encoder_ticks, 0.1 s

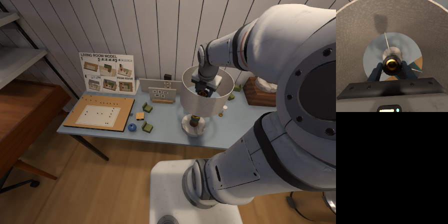R joints 2 -8 129 -12 47 -136, 424 -49 325, 20 -16 -97, -63 -78 0, 55. Torso joints 509. Base. Camera -2 146 752, 60 -3 -80, -6 -100 0
2075,1959,3518,1909,2583,499,55,509,0,0,2048

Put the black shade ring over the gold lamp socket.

2074,1964,3525,1906,2570,505,45,509,0,0,2048
